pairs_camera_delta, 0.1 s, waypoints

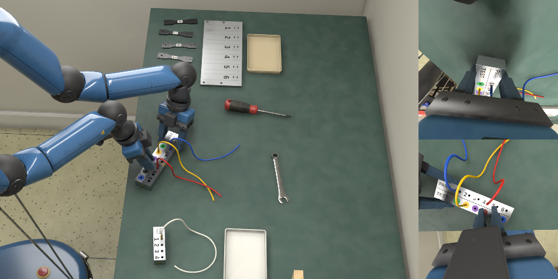R -169 62 1941, 35 56 75, 9 78 -62, 16. L -112 10 2031, -18 84 52, 90 36 -26, 50. Camera 1610, 2 -63 -78

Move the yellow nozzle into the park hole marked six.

R: position x=-4 y=-6 z=+0 rotation rx=-0.1 ry=+0.0 rz=+0.4 | L: position x=-1 y=+5 z=+6 rotation rx=+0.1 ry=+0.0 rz=-0.1 grip=-10
